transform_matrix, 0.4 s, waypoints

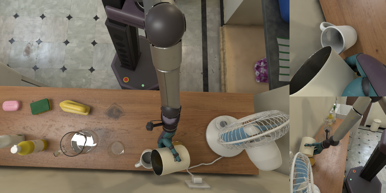R 363 -604 152, 62 -78 -10, -38 -19 -90, 96, tips 15 -15 122, 21 108 123, 4 101 126, -13 100 121, -28 99 105. Camera 222 -519 976, -6 16 -99, 94 33 -1
matrix: -0.682 -0.384 0.623 0.363 -0.600 -0.193 -0.776 -0.604 0.418 -0.903 -0.099 0.152; gripper: 0.096; thumb: 0.015 -0.015 0.122; index: 0.021 0.108 0.123; middle: 0.004 0.101 0.126; ring: -0.013 0.100 0.121; little: -0.028 0.099 0.105

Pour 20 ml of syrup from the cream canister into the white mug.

matrix: -0.693 -0.337 0.637 0.360 -0.620 -0.171 -0.765 -0.604 0.367 -0.926 -0.091 0.152; gripper: 0.089; thumb: 0.017 0.032 0.127; index: 0.021 0.081 0.129; middle: 0.005 0.088 0.126; ring: -0.013 0.094 0.122; little: -0.028 0.097 0.106
